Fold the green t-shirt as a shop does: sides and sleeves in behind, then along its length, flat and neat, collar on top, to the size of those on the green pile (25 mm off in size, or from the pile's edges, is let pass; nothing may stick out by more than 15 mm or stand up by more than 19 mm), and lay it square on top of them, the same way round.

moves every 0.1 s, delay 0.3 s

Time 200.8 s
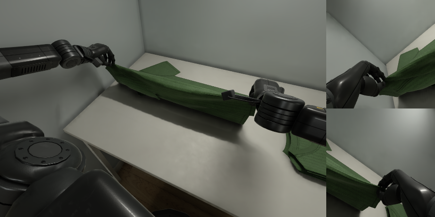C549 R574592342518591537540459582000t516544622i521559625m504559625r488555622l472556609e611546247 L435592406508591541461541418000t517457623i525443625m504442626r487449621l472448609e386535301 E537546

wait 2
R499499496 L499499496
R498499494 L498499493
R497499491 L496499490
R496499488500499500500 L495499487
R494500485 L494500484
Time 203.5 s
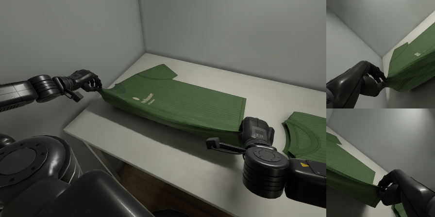C549 R561607315517591537540459582000t516544622i521559625m504559625r488555622l472556609e614556244 L421608379509591541460541418000t517457623i525443625m504442626r487449621l472448609e377543274 E537546

R496513488 L495512489
R496512489 L495512489
R495513489 L496512488
R496513489 L496512489
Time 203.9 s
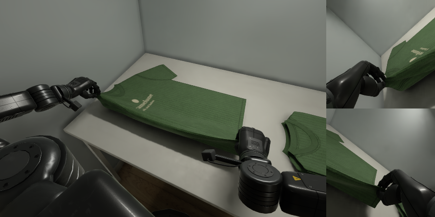C549 R559613310517591537540459582000t516544622i521559625m504559625r488555622l472556609e613560244 L419613374509591541460541418000t517457623i525443625m504442626r487449621l472448609e376547269 E537546

R496514489 L496512489
R497511490 L496511491
R497510492 L497509492
R498507494 L498507494
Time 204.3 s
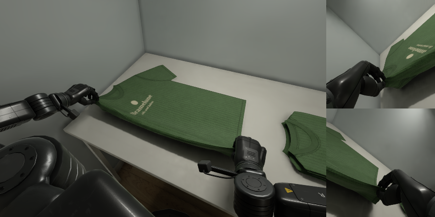C549 R557617306517591537540460582000t516544622i521559625m504559625r488555622l472556609e612563244 L417618370509591541460541418000t517457623i525443625m504442626r487449621l472448609e376550266 E537546

R499505496e499501502 L499505496
hold
R501501499
hold
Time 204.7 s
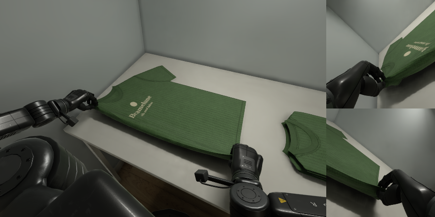C549 R555622303517591537540459582000t516544622i521559625m504559625r488555622l472556609e611567244 L416622367509591541460541418000t517457623i525443625m504442626r487449621l472448609e376554262 E537546

hold
hold
hold
hold
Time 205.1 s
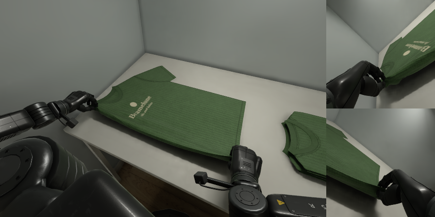C549 R555622302518591537540459582000t516544622i521559625m504559625r488555622l472556609e611567245 L415623366509591541460541418000t517457623i525443625m504442626r487449621l472448609e376554262 E537546

R502500501 L502500501
R503501502
hold
R502500500500499500500
hold
R501499500
hold
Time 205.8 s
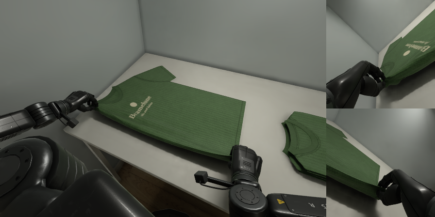C549 R556623303517591537540459582000t516544622i521559625m504559625r488555622l472556609e611567244 L416623366509591541460541418000t517457623i525443625m504442626r487449621l472448609e376554263 E537546

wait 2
R500501499 L500500499
R499503497 L500502498
R498505495 L499504496
R498505494 L498505494
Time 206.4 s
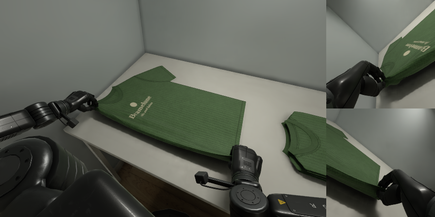C549 R555622302517591537539459583000t516544622i521559625m504559625r488555622l472556609e611567244 L416623366509591541460541418000t517457623i525443625m504442626r487449621l472448609e376554262 E537546

R497506493 L497506492
R496507491 L497507491499500500500
R495508490 L497507491
R495508490e494508504 L497507491
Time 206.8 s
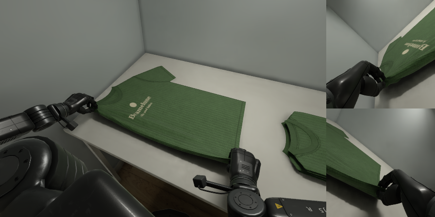C549 R554625300517591537539459583000t516544622i521559625m504559625r488555622l472556609e611570244 L414625364509591541460541418000t517457623i525443625m504442626r487449621l472448609e376556260 E537546

R495508490500501500500e494507505 L497506491500499500500
R495507490 L497506490
R496506492 L497504492
R497505493 L498503493
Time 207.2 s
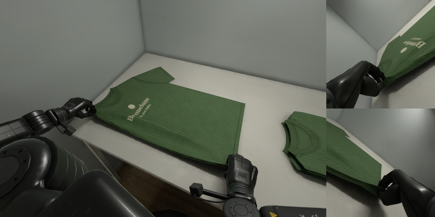C549 R551628296518591537539459583000t516544622i521559625m504559625r488555622l472556609e609573245 L413628360509591541461541417000t517457623i525443625m504442626r487449621l472448609e377557257 E537546

R498503495 L499502495
R499502496 L499502496
R500501498
hold
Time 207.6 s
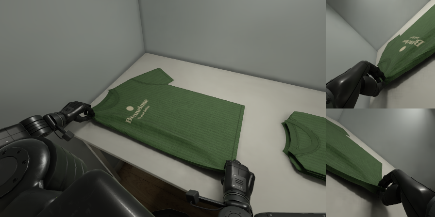C549 R550630293518591537540459582000t516544622i521559625m504559625r488555622l472556609e607576246 L411630357509591541461541417000t517457623i525443625m504442626r487449621l472448609e377557255 E537546

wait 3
Rt501511495i499491497m500497499r500501500l500502500 Lt503471484i495518492m500511495r500499501l500498500
Rt500498500i500499499m500503500r500508500l500507500 Lt500489494i496507496m500502497r500492501l499492500
Rt499484502i500508500m500509500r500512500l500514500 Lt498510500i496494499m500493499r500485500l500489500
Rt499481502i500511500m500511500r500509500l501510500 Lt498516502i497490500m500491500r500488500l500487500
Rt499481502i500511501m500509501r500510500l501509500 Lt499519503i498489501m500491501r500491500
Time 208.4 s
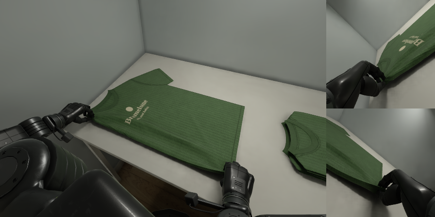C549 R549630293518591537539459582000t516543622i521559625m504559625r488555622l472557609e607576246 L411631357509591541461541417000t517457623i525443626m504442626r487448622l472447609e377557254 E537546

R501500500t500491501i500505501m500504501r500506500l500505500 Lt500512502i499493501m500495501r500496500l501493500
Lt500504500i500498500m500499500r500497500
hold
Lt500499500
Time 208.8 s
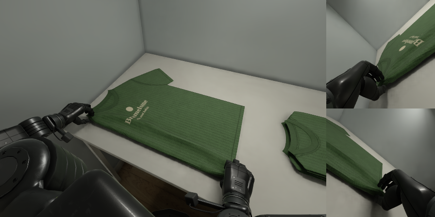C549 R549630293518591537539459582030t515525624i521570625m504570625r488568622l473570610e607576246 L411631357509591541461541417025t515473625i521433625m504433626r487434622l472433610e377557254 E537546

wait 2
R501498499 L501497499
R500496498 L501496498
R500493497 L500493497
R499491496 L500492496
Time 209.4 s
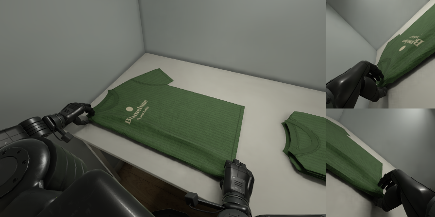C549 R549630292518591537539459582032t515523624i521570626m504570626r488571622l472572610e607576245 L411631357509591541461541417026t515474624i521432625m504432625r487432622l473430610e377557254 E537546

R500489497 L499489496499500501500
R500487497499499500500e501492503 L500487497
R501485498e501490504 L500486498
R500484499499500501500e501491503 L500485499
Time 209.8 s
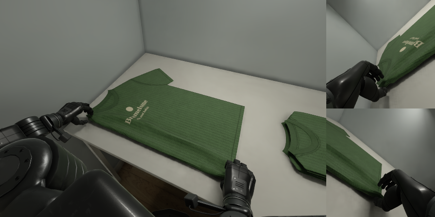C549 R549627291518591537539459582032t515523624i521570626m504570626r488571622l472572610e607576246 L410628355508591540461540417026t515474624i521432625m504432625r487432622l473430610e377554253 E537546

R501484501499500501500e502492502 L501484501499501501500
R502484502498500501500e503490501 L502484501498501501500
R504484504497500502500 L503484503497500502500
R506482507497500502500 L504482506496500502500
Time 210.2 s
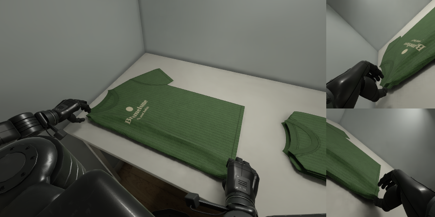C549 R548621291517592536539461583032t515523624i521570626m504570626r488571622l472572610e608572247 L410622355508592540460539417026t515474624i521432625m504432625r487432622l473430610e377547253 E537546

R508482510496500502500 L506482508496500502500
R509482512496500502500 L506482510497500502500
R509484512497500502500 L506483510497500501500
R508486511498500501500 L506485509497500501500
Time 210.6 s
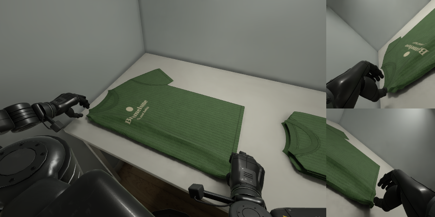C549 R550614293515594531540465585032t515523624i521570626m504570626r488571622l472572610e611567245 L411615357506594535459534415026t515474624i521432625m504432625r487432622l473430610e377537258 E537546

R506489510498500501500e503488500 L505489508498500501500
R505492508e503490500 L504492506499500501500
R504496504e501494500 L502495503
hold
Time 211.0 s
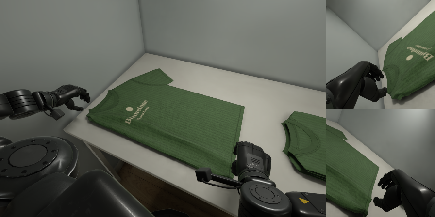C549 R552609297513595527541470586032t515523624i521570626m504570626r488571622l472572610e613562244 L413610360504595531459530414026t515474624i521432625m504432625r487432622l473430610e379528264 E537546

hold
R501499500
hold
R502499502t500496500i500505500m500505500r500505500l500505500 L502499503t500506500i500495500m500495500r500494500l500494500
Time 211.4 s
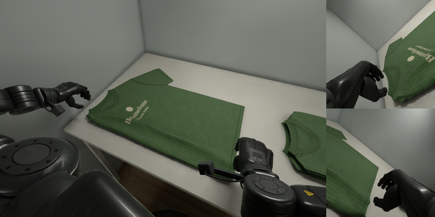C549 R553608298513595527541470586032t515523624i521570626m504570626r488571622l472572610e614560244 L413609361504595531459530414026t515474624i521432625m504432625r487432622l473430610e379527265 E537546

R504500506499500501500t500490500i500510500m500510500r500510500l500510500 L505499507499500501500t500511500i500489500m500489500r500489500l500489500
R506500512498500501500t500489500i500512500m500512500r500512500l501509500 L508499512t500514500i500486500m500486500r500488500l500488500
R509500517498500501500r500508500l501508499 L511499517498500501500r500490500l500491500
R510500521498500501500t500496500 L513499523497499501500l500494499
R512501525497500502500l500503500 L516500527497500502500
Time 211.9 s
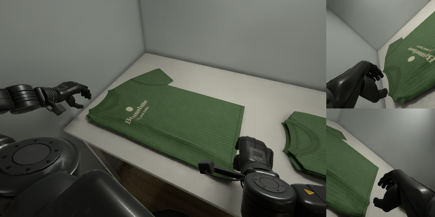C549 R554607300512596526541471587044t515517625i521576626m504577626r487577622l472579610e614560243 L414609363503595530458529414040t515481625i521425625m504425626r487425622l473423610e379527268 E537546

R513502528497500502500e500494502 L517500530497500502500
R514501529497500502500e499493503 L517500530497500502500
R513502528497500502500e498495504 L516500530497500502500
R513502527497500502500 L516500529497500502500
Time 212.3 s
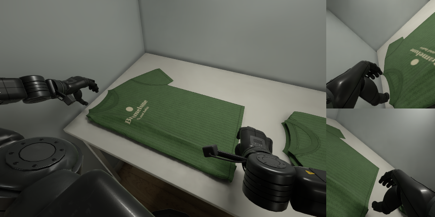C549 R557608308511597522541475588056t515512624i521582626m504583626r487583622l473585609e614558243 L419609372502596527458525413055t515488625i521418625m504418626r487417622l473415609e382524282 E537546

R513503526497500502500 L516501528497500502500
R513502526497500502500 L515501527497500502500
R512503525497500502500 L514501527497499501500e520496532
R512504524497500502500 L514501526497500501500e523495532
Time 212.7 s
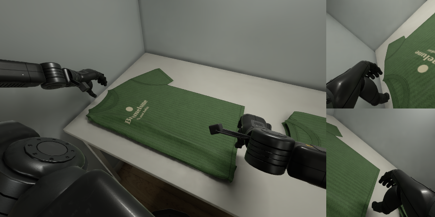C549 R562609320508598518542480589056t515511625i521582626m504583626r487583622l473585609e613557244 L425610384499598522458519412056t515488625i521418625m504418626r487417622l473415609e389521297 E537546

R511504522497500501500 L512502523498500502500e526492531
R510503519498501501500 L510501519498500502500e530488529
R508502516498500501500 L508500516498499501500e540481530
R509503516498500501500 L509501518498499501500e554478535
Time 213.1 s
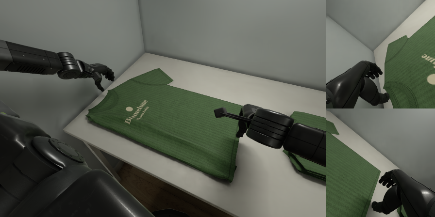C549 R567611330506599513542486589056t515511625i521582626m504583626r487583622l473585609e611557247 L430611394497599517457514411056t515488625i521418625m504418626r487417622l473415609e398518310 E537546

R510504518498500501500 L511504520498500501500e561484537
R511508521498500502500 L513508521498501501500e556497534
R511512521498500502500 L512513521497500501500e546509529
R510515520498500501500 L511516520497500501500e536517525
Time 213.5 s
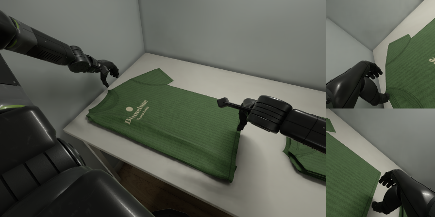C549 R570613337505599509543490590056t515511625i521582626m504583626r487583622l473585609e609557250 L434612402495599514458511410056t515488625i521418625m504418626r487417622l473415609e418510323 E537546

R510518519 L509518519498500501500e530522522
R509519517499500501500 L508519517499500501500e523524518
R508518514499500501500 L508518514499500501500e515524514
R506514511 L506514510499500501500e508520510
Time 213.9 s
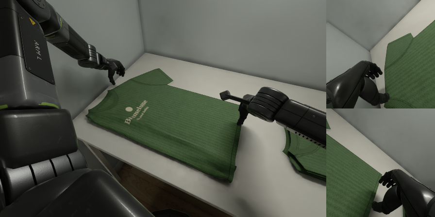C549 R574618346503600506543494590056t515511625i521582626m504583626r487583622l473585609e604560254 L438618411494599510457506410056t515488625i521418625m504418626r487417622l473415609e434515334 E537546

R504510508499500500500 L504509507e506515507
R503505504 L502505504e504510504
L501501501500500500500e501506502
hold
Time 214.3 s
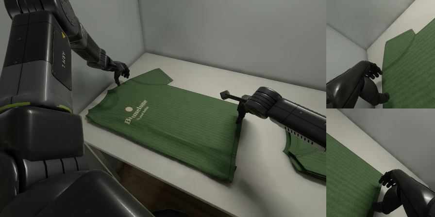C549 R577625351502600504543496590056t515511625i521582626m504583626r487583622l473585609e600563256 L441625416493599507457504410056t515488625i521418625m504418626r487417622l473415609e439523338 E537546

R500499499
hold
hold
hold
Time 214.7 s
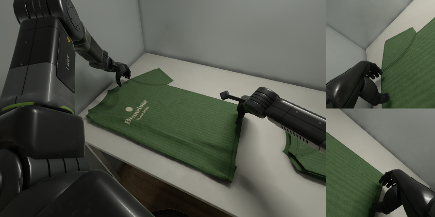C549 R578626352502600503543496590056t515511625i521582626m504583626r487583622l473585609e599563257 L442626418493599507457503410056t515488625i521418625m504418626r487417622l473415609e439524339 E537546

hold
R499498498
R499498497 L499498497
hold
R500498498
hold
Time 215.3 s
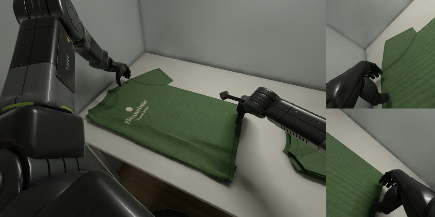C549 R577627352502600503543496590056t515511625i521582626m504583626r487583622l473585609e599563257 L442626417493599507457503410056t515488625i521418625m504418626r487417622l473415609e439524339 E537546

hold
R500500499 L501500498
R500502499 L501502498
R500505499 L501504498
R500506499 L501505498
